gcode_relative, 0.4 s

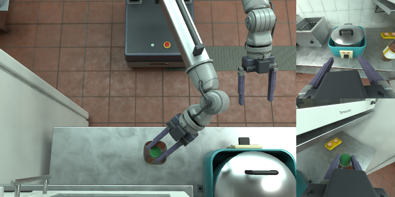R 940 -42 275, 51 -63 -58, -78 -63 0, 35. L 776 271 269, 79 11 -60, 14 -99 0, 80. Camera 962 -50 1082, -22 -2 -97, 0 100 -2

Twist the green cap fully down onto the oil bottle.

T1 G91 G1 X-0.1 Y-0.5 Z-0.1 A0.0 B0.0 C-0.5 S50.5
T2 G91 G1 X0.0 Y0.3 Z-0.3
